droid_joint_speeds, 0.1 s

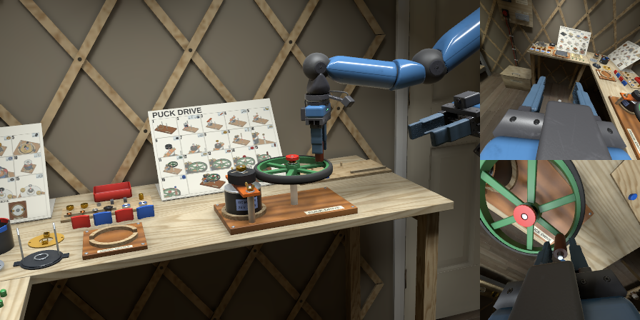R joints -16 49 52 0 -101 30, 674 -48 174, 0 0 -100, -25 -97 0, 36. L joints 25 -17 137 0 -42 0, 482 403 307, 89 41 -20, 42 -91 0, 56. Torso joints 758. Base. Camera 684 1368 531, 15 -95 -26, -99 -13 -7

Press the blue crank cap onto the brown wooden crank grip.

[0.00, 0.02, 0.13, 0.00, -0.15, 0.00, 0.62, 0.00, 0.00, 0.00, 0.00, 0.00, 0.00, 0.40, 0.001, 0.000, 0.000, 0.00]
